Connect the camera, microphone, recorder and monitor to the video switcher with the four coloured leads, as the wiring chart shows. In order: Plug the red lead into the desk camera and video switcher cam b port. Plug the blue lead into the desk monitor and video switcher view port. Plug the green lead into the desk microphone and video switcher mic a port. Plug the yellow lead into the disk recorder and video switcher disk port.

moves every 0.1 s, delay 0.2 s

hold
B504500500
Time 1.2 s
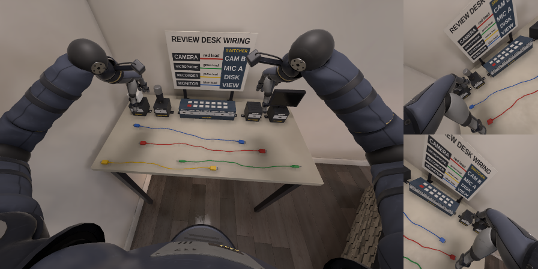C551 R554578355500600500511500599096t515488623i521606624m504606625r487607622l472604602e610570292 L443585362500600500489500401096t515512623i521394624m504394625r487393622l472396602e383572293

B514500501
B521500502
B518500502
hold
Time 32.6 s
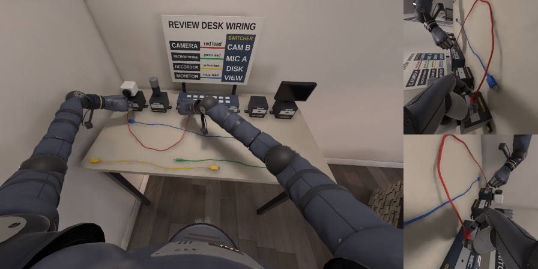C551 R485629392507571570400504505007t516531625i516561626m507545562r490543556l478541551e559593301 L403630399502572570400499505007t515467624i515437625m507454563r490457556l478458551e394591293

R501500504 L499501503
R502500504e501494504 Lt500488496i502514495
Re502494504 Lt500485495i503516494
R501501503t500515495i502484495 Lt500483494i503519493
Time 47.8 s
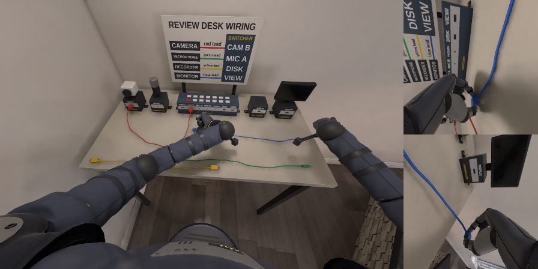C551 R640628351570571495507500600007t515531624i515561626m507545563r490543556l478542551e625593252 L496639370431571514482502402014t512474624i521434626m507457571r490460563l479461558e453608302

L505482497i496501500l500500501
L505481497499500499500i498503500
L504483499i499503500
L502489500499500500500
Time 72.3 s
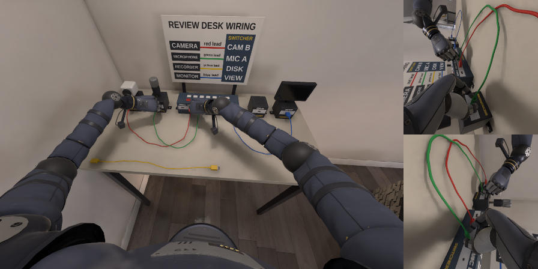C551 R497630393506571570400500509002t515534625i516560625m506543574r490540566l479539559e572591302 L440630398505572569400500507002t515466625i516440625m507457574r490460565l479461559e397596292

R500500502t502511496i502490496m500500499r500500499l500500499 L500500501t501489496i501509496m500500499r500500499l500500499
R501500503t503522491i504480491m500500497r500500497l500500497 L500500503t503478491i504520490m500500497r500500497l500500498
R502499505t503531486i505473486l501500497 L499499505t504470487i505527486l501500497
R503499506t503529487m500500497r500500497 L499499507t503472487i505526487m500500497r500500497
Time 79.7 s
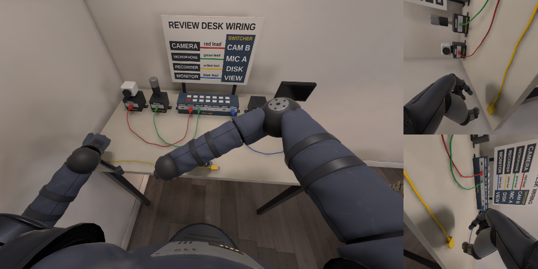C551 R509629322570571501500499600019t515523624i515571625m507543574r490540566l478539559e544558313 L390628329431571509487500401019t515477624i515429625m506456574r490459565l479461559e389608229

Le504503500
R500500500500501500500
hold
hold
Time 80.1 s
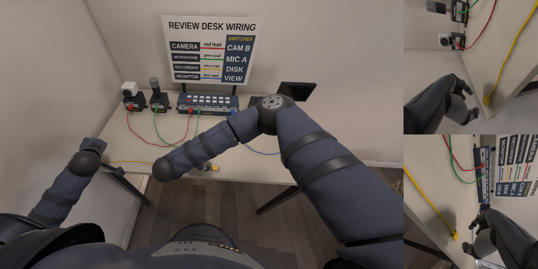C551 R509629319570571496506499600019t515523624i515571625m507543574r490540566l478539559e543558312 L389629327430571505493500400019t515477624i515429625m506456574r490459565l479461559e391610228

hold
R503505499t500501500i500499500 L498505500t501499500i500501500
R505511499t500505499i500496499r500500499e506509500 L495510500t501497500i500503500
R506515499499499500500t500501500i500499500r500501500e506515499 L494514500t501490498i501511498m500500498r500500498l500499498
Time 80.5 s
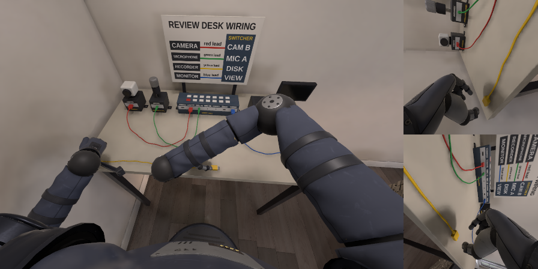C551 R509629319570571496507499600019t515523624i515571625m507543574r490540566l478539559e543558312 L389629327430571505493500400019t515477624i515429625m506456574r490459565l479461559e391610228

R505516499r500501500e508516499 L495516500500499501500t500498500i500502500m500501500r500501500l500499500
R504515500e506517498 L497516500t500491498i501509498m500500499r500500499l500500499
R503514500t500503500i499496500e504514498 L498514500500500500500t499502501i499500501m500500502r500500502l500501501
R501511499t501504500i500495500r500499500e502510498 L499510500t499500501i499501501
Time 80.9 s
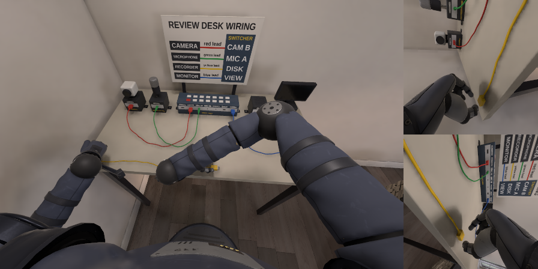C551 R511636319570571496506500600017t515525624i515570625m507543574r490541566l478539559e546565312 L386636327429571504494500400010t516471623i516435624m507457573r490460565l479460559e393610226

R500508499t500504500i500495500e501509498 L500507500t500504502i499495501l500500501
Rt500504500i501495500e501504499 L500504500t501495499i501506498m500500499r500500499
R500501500i500495500 Lt501487497i502514496m500500497r500500497l501499498
R500501500500500501500t501504500i501494500 L501500500t502480493i503520493
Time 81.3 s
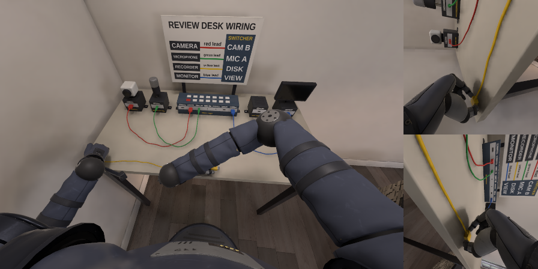C551 R512640319571571496506500600011t514528624i515565625m507543574r490540566l478539559e546569311 L386640327429571504494500400011t515471624i515435625m507456575r490460566l478461560e393611225

Rt500504500i501493500 Lt501487497i501511497m500500497r500500497l501500497
Rt501503499i501493498 Lt501491498i501508498m500500497r500500497l500500498
Rt502513496i503484494m500500498r500501498l501501498 Lm500500497r500500497l500500498
Rt502522492i504476490m500500497r500500497 Lm500500497r500500497l500500498
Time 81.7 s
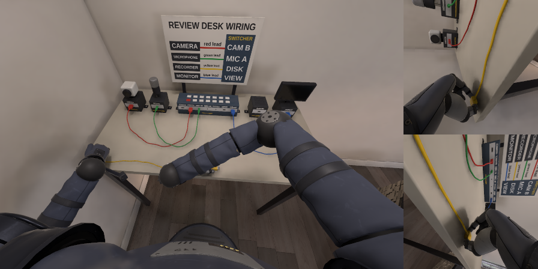C551 R511640319570571496506500600007t515531625i515562627m507543574r490540566l478539559e546569311 L386640327429571504494500400006t515469624i515439625m507456570r490460562l479461556e394611225

Rt503525490i505475489m500500497r500500497l501500497 Lm500500497r500500497l501499498
R500500499t503526490m500500497r500500497l500500498 L501499500
R504493500499498500500i505475489m500500497r500500497l500500498 L506492501500502500500m500500497r500499497l500499498
R508485501500497500500t503524491m500500497r500500497l500501498 L513484502500503500500
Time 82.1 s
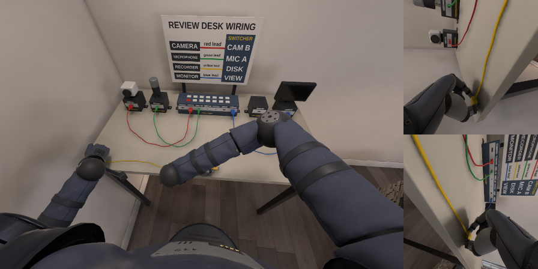C551 R511640319570571496506500600005t515532624i515561625m507543571r490540563l479539557e546569311 L386640327430571504494500400007t515469624i515439625m507456567r490460559l479460554e394611225

R515477503500495500500t502518494i503482493m500500497r500500497l501501498e516477506 L521476502500505500500m500500497l500500498
R521472504500494500500t501511497i502488496m500500497l500501498e524474506 L529472503500507500500
R529472506500493500500m500500497r500501497l500501498e533473504 L537473505500508500500m500499498r499499499l500499499
R536476508500492500500m500500497l500500498e538467502 L543476507500508500500
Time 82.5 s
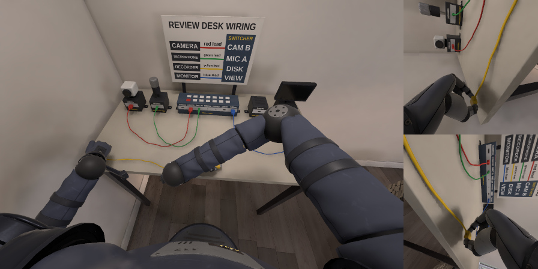C551 R516632320570571500500500600005t515532624i515561625m507544567r490540559l479540554e554560313 L393632328430571509488500401007t515469624i515439625m507456564r491459557l479459552e392611229

R543483509500491500500l500501498 L548482508499508500500
R547489508499492500500m499501498r499501499 L550489509499508500500
R549492508499492500500e550473489 L551492509500508500500
R549494509500492499500t502512497r500502499e551475485 L552494509500508500500
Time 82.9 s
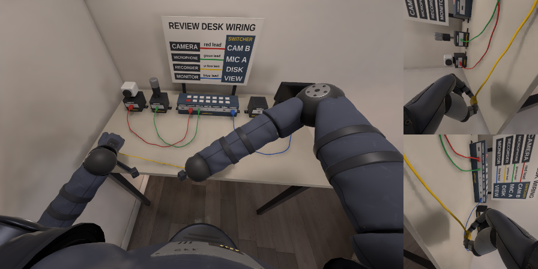C551 R533624324569571509487500599006t515531624i515561626m507544564r490541557l478541551e574548312 L413624331432571517475499403007t515469624i515439625m507455562r490458556l478458551e397616241

R549494509500492499500e555483478 L551494509500509500500
R549494509500493500500e557486472 L551495509500509499500
R550494509500493500500t501514496i502487496e562494463 L552495509500508499500
R550495509500492500500t502516495i503485495e569506451 L551494509500508500500
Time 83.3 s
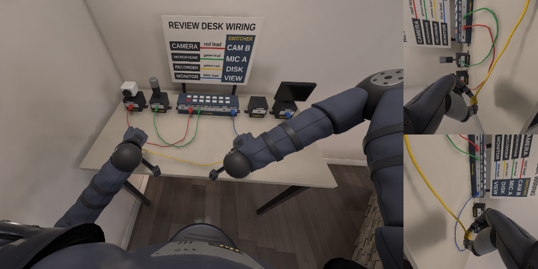C551 R555620328568571517475501597007t515531624i515561625m506545563r490543556l478542551e597538303 L436620336434571526463500407007t515469624i515439625m507455562r490458556l478458551e409622255

R550496508500492501500t502519494i503482494e567515440 L551495508500508500500
R549495508501492500500t502521493i503480492e559517434 L551495508500508499500
R547495509501491500500t502523492i503477491e548518431 L551495509500509499500
R544495511500490500500t503525490i505475489e536512435 L550496511500510500500
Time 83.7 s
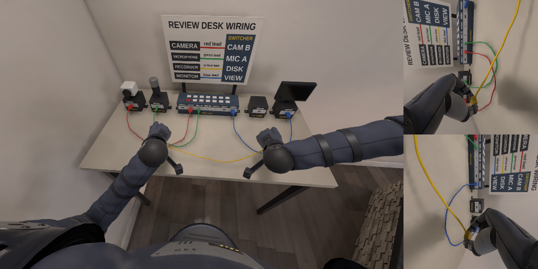C551 R576618332565572525464501593006t515531624i516561626m506545563r490543556l478542551e625543278 L458618340438571533452500412007t515469624i515439625m507455562r490458556l478458551e424626267

R535497515500488500500 L548498514500513500500t502490497i502510497r500499500
R523500519501485500500 L545500517500516499500t502487496i502513496
R507503521500483500500 L539503518500517499500t502485495i503515495e501490522
R495504521500482500500 L532505519500518499500t502483494i503517493e491487523
